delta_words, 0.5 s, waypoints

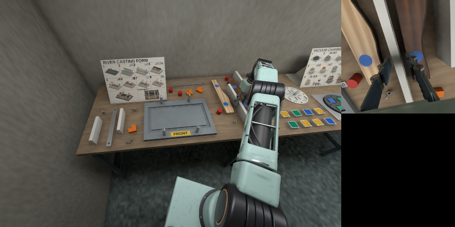R 483 663 614, 1 100 0, 99 -1 11, 40. Base. Head 17 52. Camera 1558, 0 79 61, 100 0 0

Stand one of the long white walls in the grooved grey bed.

R up 1 tipaway 0 close 39
